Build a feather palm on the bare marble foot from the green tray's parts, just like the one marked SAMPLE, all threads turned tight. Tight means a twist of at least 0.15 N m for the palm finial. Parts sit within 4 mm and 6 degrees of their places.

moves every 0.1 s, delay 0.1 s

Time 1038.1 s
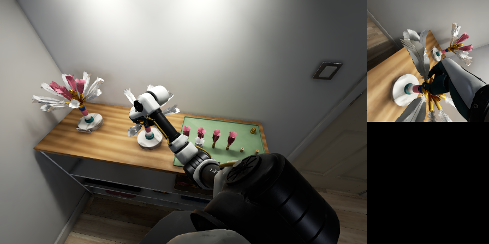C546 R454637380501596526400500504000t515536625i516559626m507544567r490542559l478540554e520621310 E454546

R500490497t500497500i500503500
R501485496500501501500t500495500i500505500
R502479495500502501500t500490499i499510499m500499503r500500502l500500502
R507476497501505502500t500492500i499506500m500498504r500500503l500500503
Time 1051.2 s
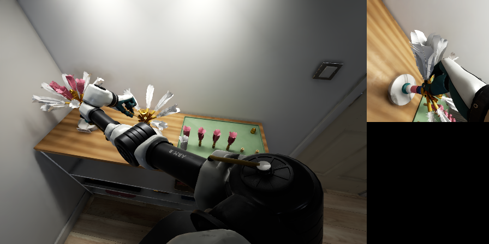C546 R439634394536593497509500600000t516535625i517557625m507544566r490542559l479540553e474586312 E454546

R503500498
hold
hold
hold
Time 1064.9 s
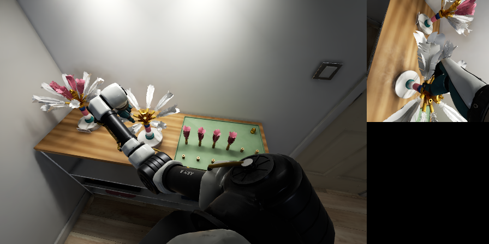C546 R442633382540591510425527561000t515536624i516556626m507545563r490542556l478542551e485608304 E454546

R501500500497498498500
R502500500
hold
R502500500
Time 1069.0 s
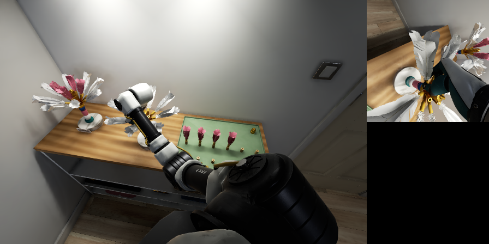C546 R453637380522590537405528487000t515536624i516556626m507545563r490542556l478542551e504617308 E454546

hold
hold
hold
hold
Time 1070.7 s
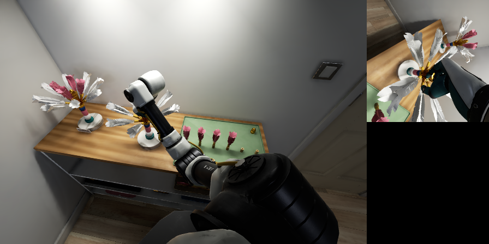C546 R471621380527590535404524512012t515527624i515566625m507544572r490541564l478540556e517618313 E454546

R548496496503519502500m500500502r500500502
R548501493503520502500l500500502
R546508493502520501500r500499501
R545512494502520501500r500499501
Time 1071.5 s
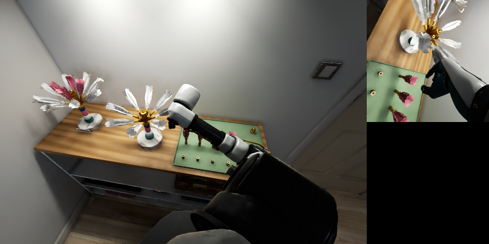C546 R508630378540589522425518563012t515527624i515566625m507543574r490540566l478539559e569610312 E454546

R537523515501520501500
R537523519501520502500
R538523522502520503500
R539523523502520503500
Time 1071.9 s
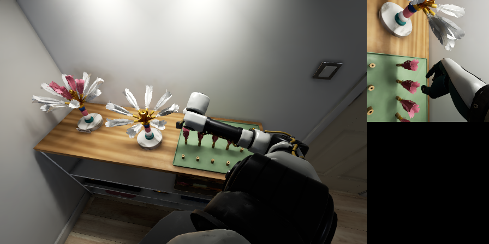C546 R525640385542590511446515583012t515527624i515566625m507543574r490540566l479539560e584595314 E454546

R539522523502519503500
R540521523502519504500
R543520522502519505500
R545520521502519505500
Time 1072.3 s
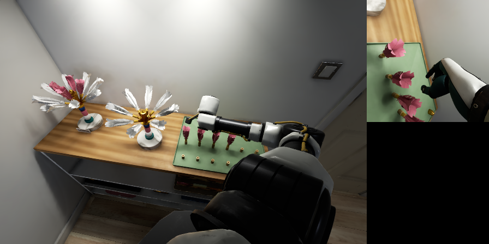C546 R542650395538592502470510595012t515527624i515566625m507543574r490540566l479539560e589586315 E454546

R547519519502519505500
R548517517502519506500
R549515515502518506500
R550514513503518506500
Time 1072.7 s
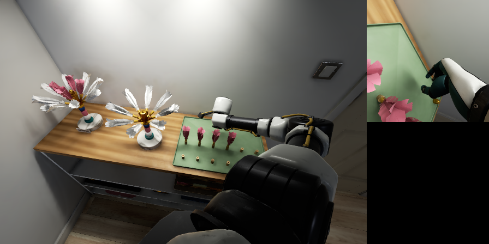C546 R562658402530595495496507600012t515527624i515566625m507543574r490540566l479539560e591581316 E454546

R551513511503518507500
R552512509504518507500
R553510507504518507500
R553509504504518507500
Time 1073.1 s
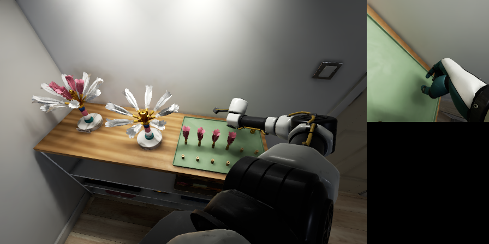C546 R584664407518598493522503598012t515527624i515566625m507543574r490540566l479539560e592580315 E454546

R552507502504517507500
R552506500505517507500
R548504498505516507500
R542503497505514506500
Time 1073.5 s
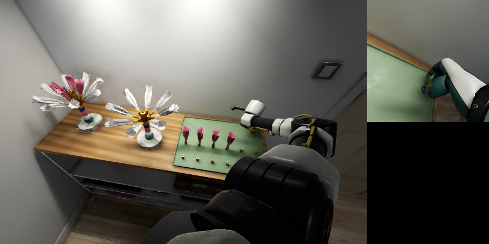C546 R607668408504600497547501589012t515527624i515566625m507543574r490540566l479539560e592582314 E454546

R530501497504511504500
R519500497502507503500
R508498497501503501500
R501497498
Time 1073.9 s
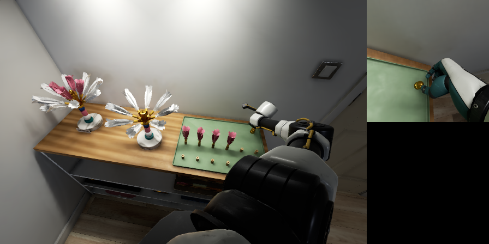C546 R614669408500600499554501584012t515527624i515566625m507543574r490540566l479539560e590585314 E454546

hold
hold
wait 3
R497496497
R496496497
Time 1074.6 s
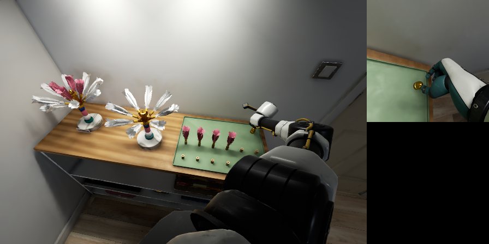C546 R614669408500600500554500584012t515527624i515566625m507543574r490540566l479539560e591585313 E454546

hold
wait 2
Rt500498500i500503501m499500502
Rt499488502i500514503m499500515
Rt500474502i504528502m498516538
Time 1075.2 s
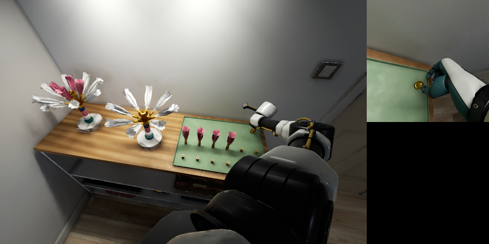C546 R614669408500600500554500584014t515527624i515568626m506543575r490540566l479539560e591584313 E454546

Rt500466499i504530499m498547548
Rt501471496i507525496m499560535
Rt500483496i506514496m502544514
Rm502525501
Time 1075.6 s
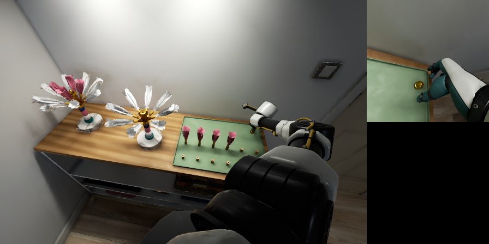C546 R614669408500600500554500584088t515492624i521599626m504591626r490540566l479539560e591584313 E454546

hold
hold
hold
hold
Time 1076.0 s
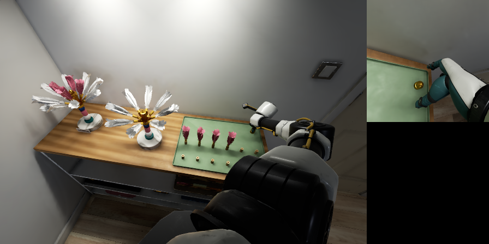C546 R614669408500600500554500584096t515488623i524601626m506606625r490540566l479539560e591584313 E454546

hold
Rt500510502i500497500m500494500
R498498498t500518502i500491500m500488500
R498500497m500487500
R498502497t500512500m500488500
R499503497t500510499i500494498m500488500
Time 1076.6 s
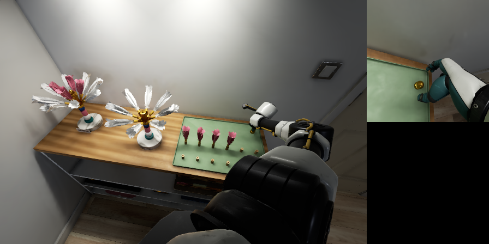C546 R614670408500600500554500584072t515505625i523592626m506593625r490540566l479539560e590586313 E454546

R499503497t500513499i500491499m500488500
R498503497t500512500i500489500m500488500
R498503497t500504500i500487500m500489500
R498503497t500502500i500495500m500495500
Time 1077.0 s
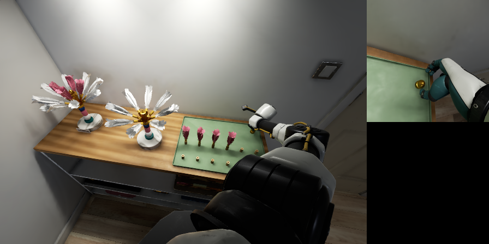C546 R614673407500600500554500584046t515518624i523580625m506578625r490540566l479539560e589589313 E454546

R498502497t500502500i500495500m500496500
R498503497t500501500i500499500m500499500
R499503497500501500500t501505500i500497500m500497500r500500498l500501498
R499504497t500501500i500499500m500499500r499500500l500500499
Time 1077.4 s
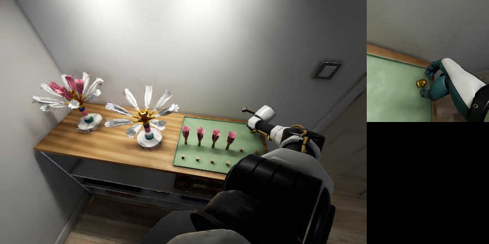C546 R614675407500600499554500584040t515520624i523575625m506574625r490540565l479539559e587592313 E454546

R499506498t500505500i500497500m500497500r500500499l500500499
R498509498501500500500t500499500i500499500m501500500r500500501l500500501
R498509498
R498507497m500501500
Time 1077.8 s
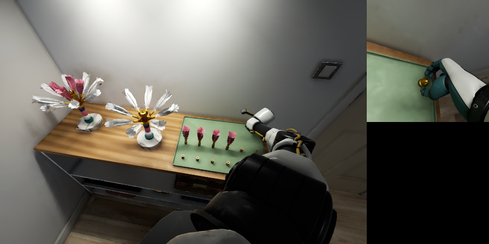C546 R614679407500600500555500584038t515521624i523574625m507573625r490540566l479539559e582597313 E454546

R498504498
R498501497
hold
R498497498
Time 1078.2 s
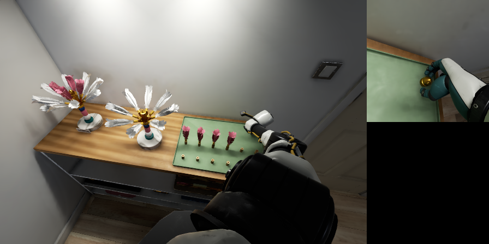C546 R614682406500600500555500584039t515520624i523574625m506574625r490540566l479539560e580599314 E454546

hold
hold
Rt500505500i500495500m500495500
hold
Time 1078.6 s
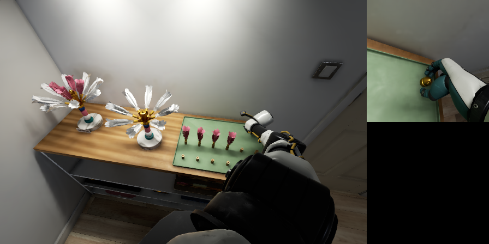C546 R614682407500600500555500584035t515522624i523572625m506571625r490540566l479539560e579599314 E454546

hold
Rt500504500i500495500m500495500
Rt500503500i500495500m500495500
Rt500503500i500495500m500495500
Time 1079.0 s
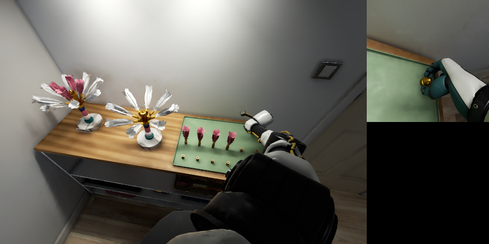C546 R614682407500600500555500584025t515526624i523566625m506566625r490540566l479539560e579599314 E454546

Rt500504500i500495500m500495500
Rt499500500i500499500m500499500
Rt500505499i500498499m500499499r500500499l500500499
Rt501509498i500497499m500497499r500500497l500500497
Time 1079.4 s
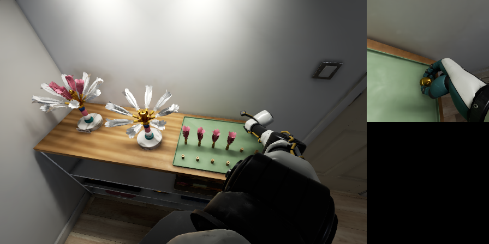C546 R614682407500600500555500584023t515526624i524564625m506564625r490540566l479539559e579599314 E454546

R498496497l501500497
R497493498t501509498i499496499m500495499r500500497
R496490498500498499500i499495499m500495498r500500497l501501498
R491486500499495500500l501501498
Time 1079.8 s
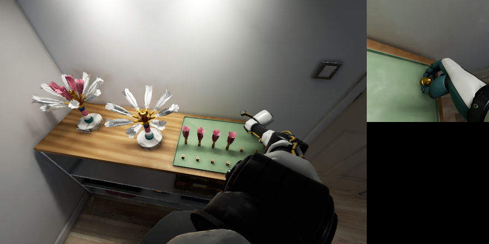C546 R614680407500600500554500584022t515528624i524564625m506564626r490540562l479539556e582598313 E454546

R484483502498492500500r500500497l500500498
R475481505497488500500r500500497l500500498
R468481506497484500500
R463481507497482500500r500501497l500501498
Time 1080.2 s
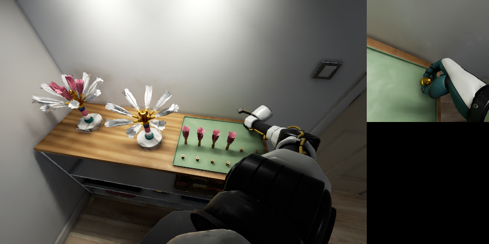C546 R605674409500600497539503592021t515527624i524564626m506563625r490540559l479540554e587591314 E454546

R460481507497481500500
R459481506496481500500
R459480505497481500500r499501499l500501498
R457479505497481501500
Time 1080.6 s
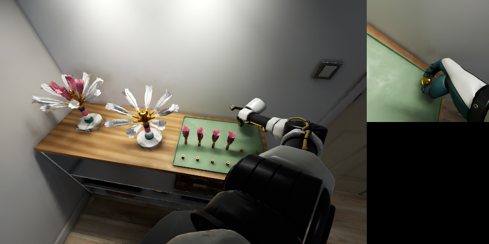C546 R587666413502600492509508599021t515527624i524564626m506563625r490541557l478541552e588585316 E454546

R457480504497481501500
R457479503498481501500r500502499
R457478502498480500500
R457478500498480500500
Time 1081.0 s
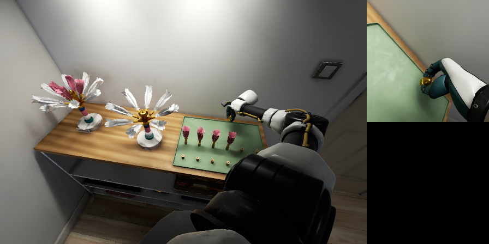C546 R571660414504599490485511598021t515527624i524564626m506563625r490543556l478542551e587581320 E454546

R457477499498480501500
R459477498498481501500
R458477498499481501500
R458477496499481502500
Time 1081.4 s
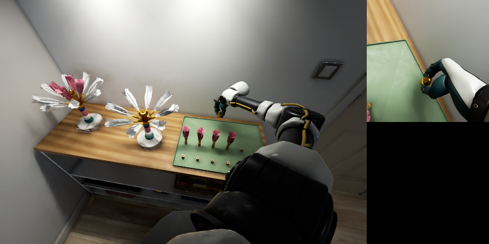C546 R554651414506599489458513590021t515527624i524564626m506563625r490543556l478542551e584580323 E454546

R459476495499481502500
R460476494500481501500
R459477493500480501500
R460476493500480502500
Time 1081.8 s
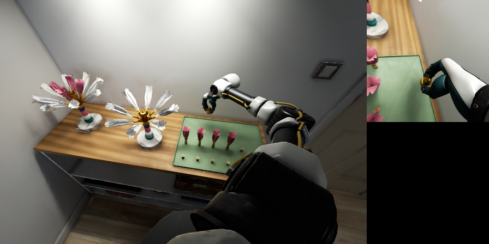C546 R535641412508599491431512572021t515527624i524564626m506563625r490543556l478542551e580583325 E454546

R460476493499481502500
R461476493499481502500
R460477492500481502500
R460477491500481502500
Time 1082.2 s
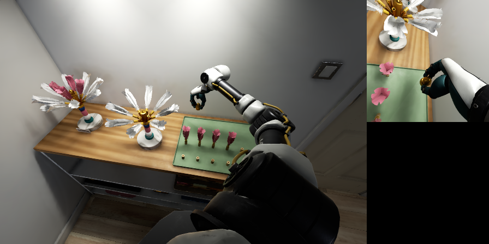C546 R521633410507599492416511553021t515527624i524564626m506563625r490543556l478542551e569589329 E454546

R460478490500481502500
R461478491500481502500
R460479491500481502500
R459480490500480503500
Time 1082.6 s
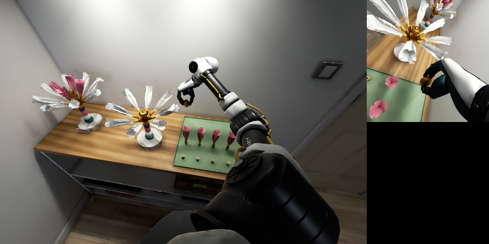C546 R505624407507600494404508528021t515527624i524564626m506563625r490543556l478542551e554593334 E454546

R458482489501481503500
R457484489501481502500
R456487490500481502500
R453489489500480502500
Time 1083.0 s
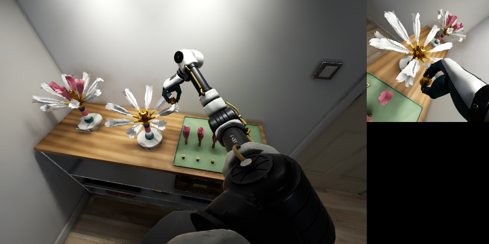C546 R487618403504600496400504500021t515527624i524564626m506563625r490543556l478542551e534593337 E454546

R453493489501481502500
R452496488501481502500
R452498487501481502500
R455499487502482502500
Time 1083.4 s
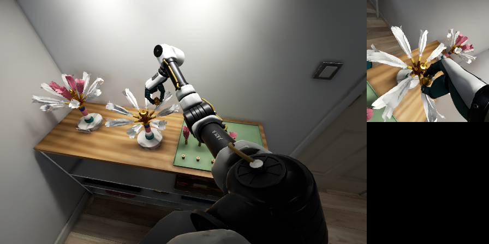C546 R467617399502600498404502472021t515527624i524564626m506563625r490543556l478542551e514587337 E454546

R460501488502485502500
R471501490501489502500
R482500492501493501500
R492499495501496501500
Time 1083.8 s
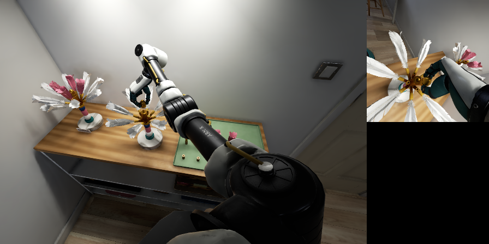C546 R453619395500600500411500455021t515527624i524564626m506563625r490543556l478542551e502580336 E454546

hold
hold
hold
hold
hold
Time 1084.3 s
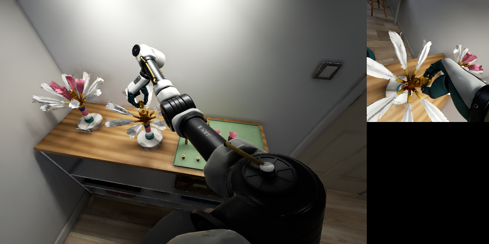C546 R453619395500600500411500454021t515527624i524564626m506563625r490543556l478542551e501580336 E454546

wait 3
R502498498
R503498498
hold
hold
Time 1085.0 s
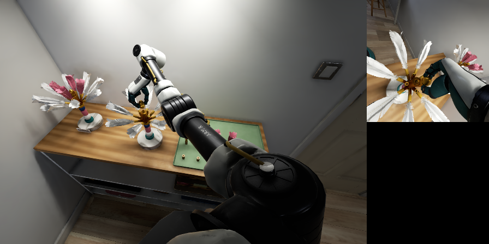C546 R454619396500600500411500454021t515527624i524564626m506563625r490543556l478542551e502580336 E454546

hold
R501499495
R502499493499500499500
R503500491
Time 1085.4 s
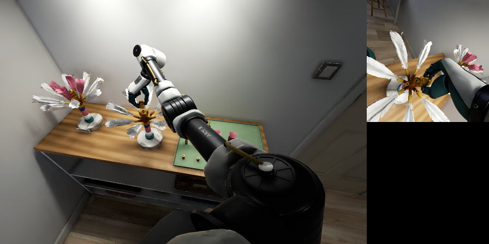C546 R454619395500600499411500454021t515527624i524564626m506563625r490543556l478542551e503582336 E454546

R503500491499500499500
R503503493
R502503495
R500504497
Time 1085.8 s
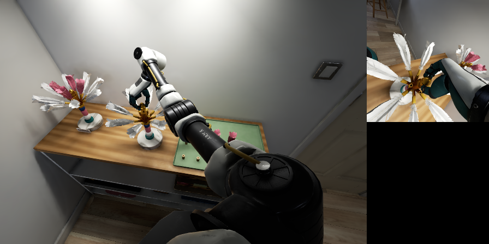C546 R455620393501600499411500454021t515527624i524564626m506563625r490543556l478542551e504585335 E454546

R500504498
R500504498
R500503497
R500502497
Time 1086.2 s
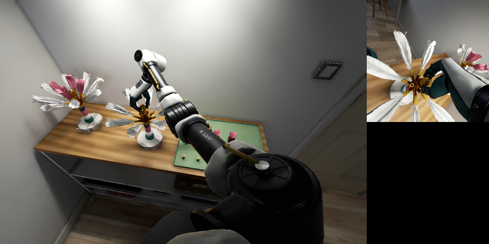C546 R455623392501600498411500454021t515527624i524564626m506563625r490543556l478542551e504586335 E454546

R501501498
hold
hold
R501499498500514500500
R501499498500528500500
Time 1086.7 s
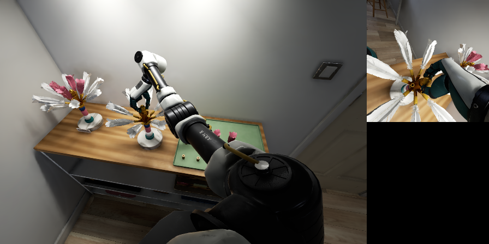C546 R455623393501600499410500456021t515528624i524564626m506564625r490543556l478542551e506588334 E454546

R501500498500536500500
R501500499500543500500
R501500499500550500500
R501500498500554500500
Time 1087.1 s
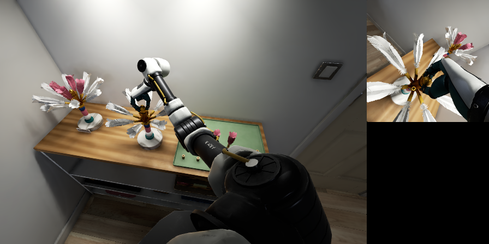C546 R455623393500600498402501519021t515528624i524564626m506564625r490543556l478542551e514604327 E454546

R501500498500555500500t502508498i499494498
R501500499500556500500
R502500498500556500500
R502499498501555500500
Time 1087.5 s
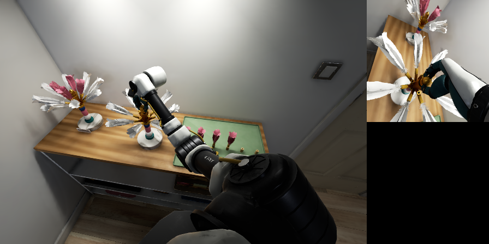C546 R455623393498600498436501577021t515528624i524564625m506564625r490543556l478542551e508613316 E454546

R502500498501556499500
R501500498500555499500
R501499498500555499500
R501499498500555499500
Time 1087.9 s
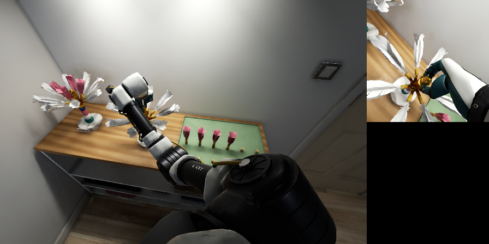C546 R456624393497600499509501600021t516528624i524564625m506563625r490543556l478542551e493610309 E454546

R501499498500555499500
R501499497501552499500
R501499497501549499500
R501499498500536499500
